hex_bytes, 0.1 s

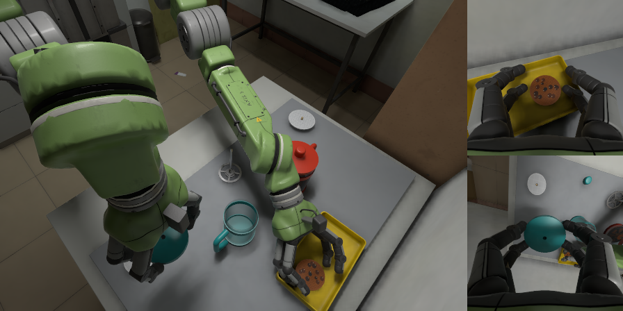R -87 386 131, 0 100 0, 49 0 87, 54, tips 19 -35 146, 18 35 146, -18 35 146, -18 -36 146. L 180 553 120, 38 59 -72, -88 0 -47, 63, tips 18 40 147, 18 -40 146, -18 -39 147, -18 39 146. Base. Camera 600, 3 81 59, 100 -4 0

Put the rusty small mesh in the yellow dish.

800800800800800800AFC8008008008008008008008008008008008008008008008008008007D3800800800800800800800800800800800800800800800
